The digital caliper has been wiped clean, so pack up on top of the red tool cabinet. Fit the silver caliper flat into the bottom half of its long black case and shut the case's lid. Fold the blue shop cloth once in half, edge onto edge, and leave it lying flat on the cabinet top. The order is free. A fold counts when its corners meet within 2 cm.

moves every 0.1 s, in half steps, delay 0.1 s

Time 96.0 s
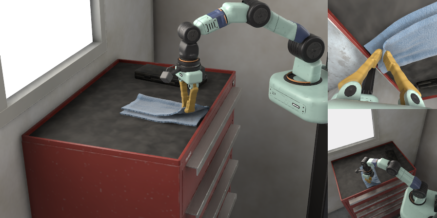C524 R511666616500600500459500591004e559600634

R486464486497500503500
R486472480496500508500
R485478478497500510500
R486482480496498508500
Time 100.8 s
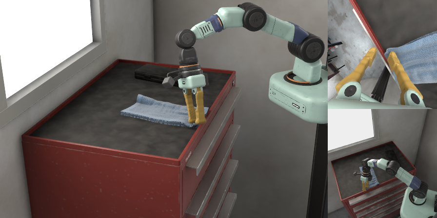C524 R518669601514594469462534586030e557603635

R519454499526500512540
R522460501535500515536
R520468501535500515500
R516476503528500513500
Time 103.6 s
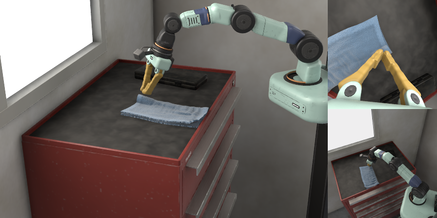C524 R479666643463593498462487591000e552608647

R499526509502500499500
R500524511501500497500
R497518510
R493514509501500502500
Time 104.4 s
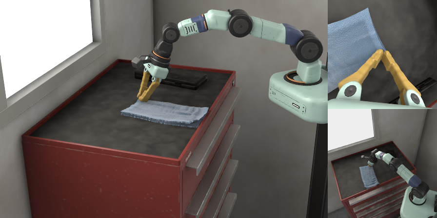C524 R476672647459591499462484591000e550612648

R491500503
hold
hold
hold
R502484499499500503500
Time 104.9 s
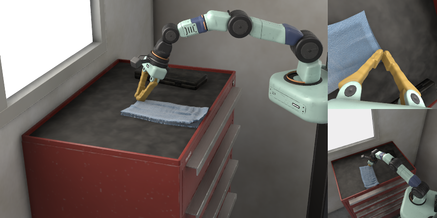C524 R475672647457590499463483591000e550612649

R501468497
R506456493
R511456483502494499500
R526468461505484496500
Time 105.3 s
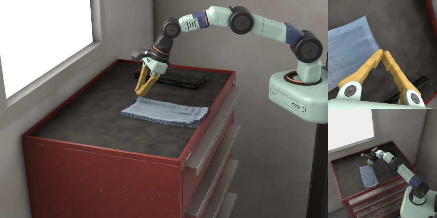C524 R475665646456590499462483591000e552607648

R541484438505472492500
R552496421506466487500
R558502415509462484500
R560502414509462484500
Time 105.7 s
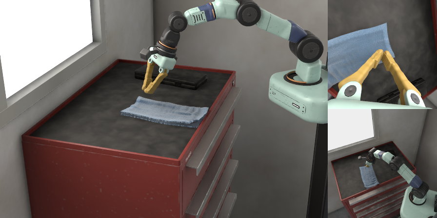C524 R484662632463593495443482580000e557601642

R560502414507460485500
R558502415507460485500
R558504415509460484500
R558504415508462482500
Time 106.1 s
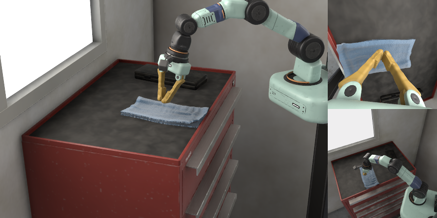C524 R495662616473596493424484563000e559599636

R556504420507464485500
R545502437504470488500
R532502459503480490500
R516502479500490496500
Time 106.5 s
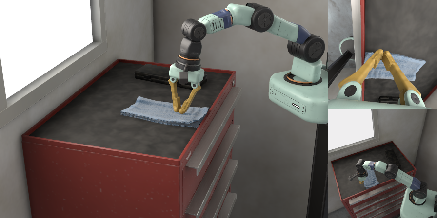C524 R507662599486599493408490539000e560604626

R504500494499496498500
R500500500
hold
hold
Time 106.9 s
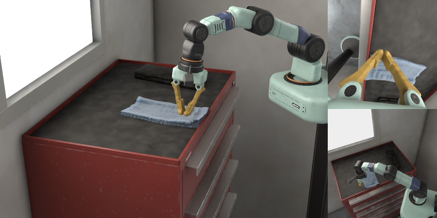C524 R509662597488599493407491536000e560604626

R501510508501500497500
R500522517502500495500
R499530522504500492500
R502532523505500492500
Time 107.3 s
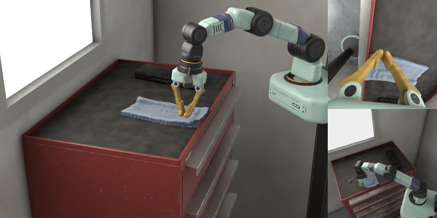C524 R509665599490599494407493536000e559606627

R506530517505500492500
R509526507506500493500
R513520501504500494500
R516516498502500495500
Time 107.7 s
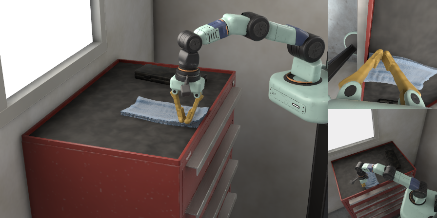C524 R510671602496600498407497535000e557609626

R520510497502500495500
R519506495502500495500
R514508497
R509510501
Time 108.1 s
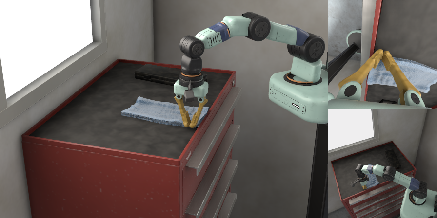C524 R513673601499600500406500535000e558608626

R507506506
R505504509
R505504509
R505504507
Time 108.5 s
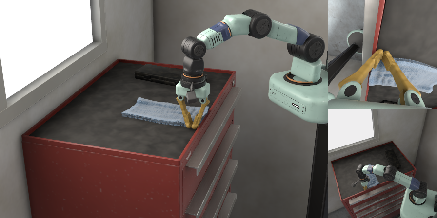C524 R515674602500600500406500535000e559605626

R504504505
hold
hold
R503492501
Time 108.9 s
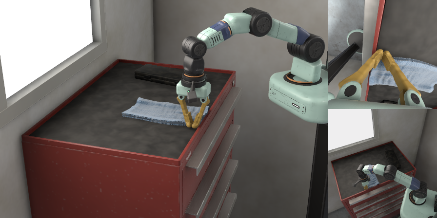C524 R515674603500600500407500535000e559605627

R503478501
R503466501
R501458504500500500540
R506458515500500500540
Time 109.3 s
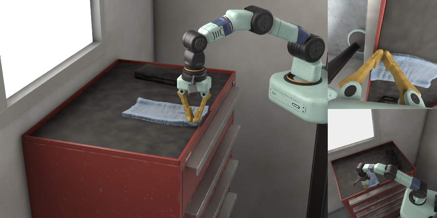C524 R516668603500600500406500535000e560603627

R513462529500500500540
R523470545500500500540
R529476555500500500540
R531480561502500499540
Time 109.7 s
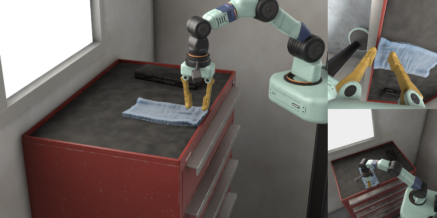C524 R520661612499600499406500535047e566593633

R530482559501500497533
R523486545
R515492531
R506496517
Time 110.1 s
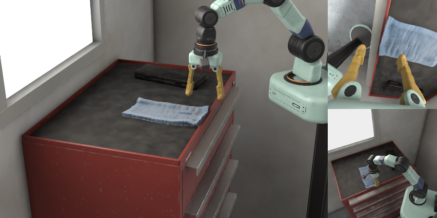C524 R525658622500600499407500535080e571586639

hold
hold
hold
R486508497500500500480
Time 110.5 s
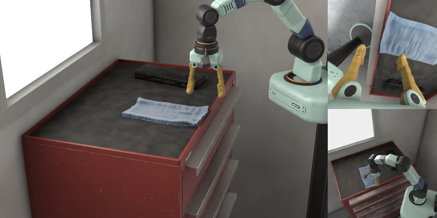C524 R525658623500600500406500535080e571586639

R468518495
R452528492
R441532490
R441534490
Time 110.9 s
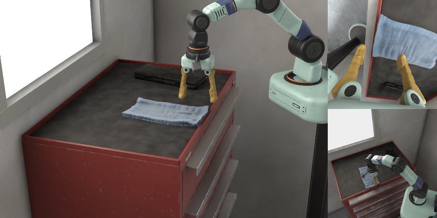C524 R516663621501600500406501535076e563594637

R448534491
R466528495
R482522498
R493520498
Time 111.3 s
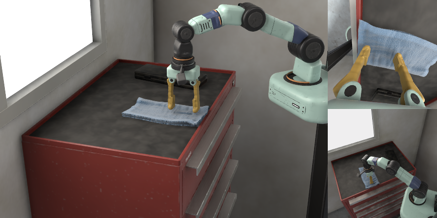C524 R508669620501600500407501535060e556604635

R497522499
R496520501501500502500
R492516503
R485510506
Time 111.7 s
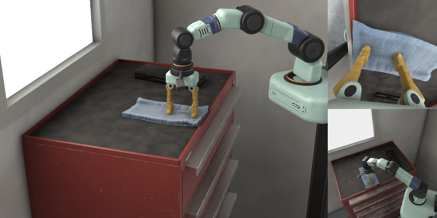C524 R507673620500600500407500535060e555606635

R479504508
R479506508
R481506507
hold
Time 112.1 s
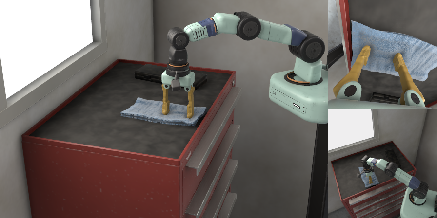C524 R504673621500600500406500535060e553611635

hold
hold
R499492503
R501478502
R505466502
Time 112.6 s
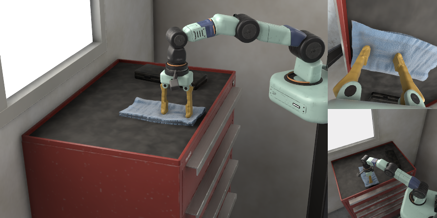C524 R504672622500600500406500535060e553611636

R511456502500502500520
R523458498500508500500
R532464495500512500500
R547470494500518500500
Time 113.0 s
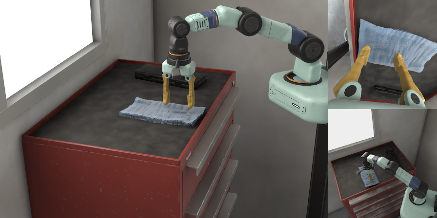C524 R507663621500600500408500539060e557602636

R561476492499520498500
R570480493499522498500
R569482496499522498500
R554486495499516498500
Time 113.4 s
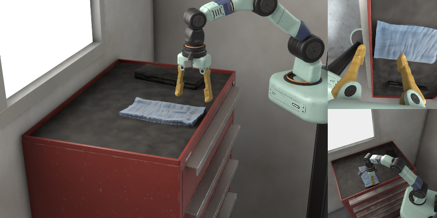C524 R518659620499600500414500551080e566591637

R535490498501512497500
R518496498
hold
hold
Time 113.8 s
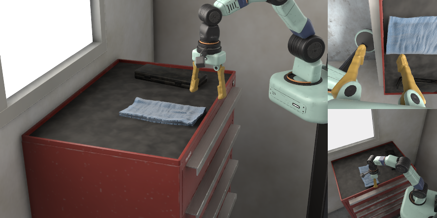C524 R527656619500600500419500559080e573586638

hold
R502502493500512500500
R505504483500524500500
R509508471500538500500
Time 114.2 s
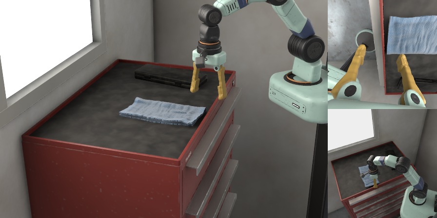C524 R527657619500600500421500561080e572586637

R510510462500550500500
R512512457498556501500
R512512457498556501500
R513512459500556500500
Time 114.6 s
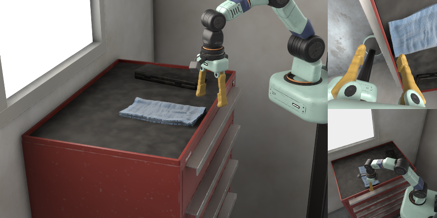C524 R529659610500600500451500587080e572587633

R511510460500556500500
R511510460498556501500
R511512460497554499500
R509510467497544499500
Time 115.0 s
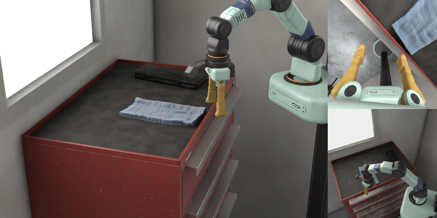C524 R532661601500600500490500600080e572590628

R506506476500532500500
R502502489500518500500
hold
hold
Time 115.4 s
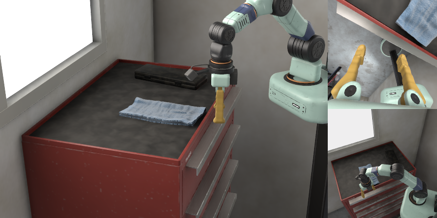C524 R533663597500600501511499599080e572591627

hold
hold
R485502499499504503460
R468502499497508503460
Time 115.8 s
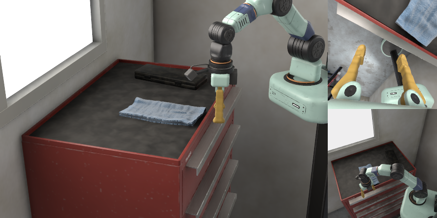C524 R532663597499600500512500599080e571591627

R452504498495512504460
R444504497496516506460
R442506498496518508460
R442506498496516508462
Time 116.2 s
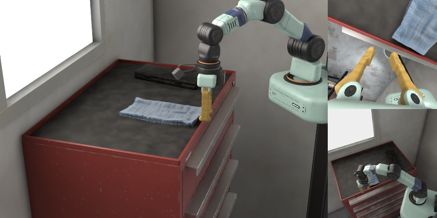C524 R520664596496600497522504597024e565598626

R448510498496514506500
R455516499497512503500
R472524500499508503500
R488532502
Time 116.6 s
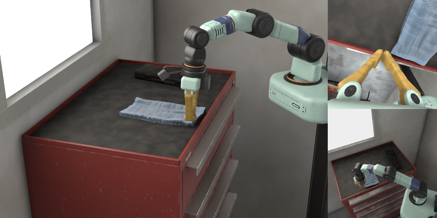C524 R511667596493600496530506595000e559607625

R498532505502500499500
R500526506503500497500
R503516509502500495500
R507508514502500495500
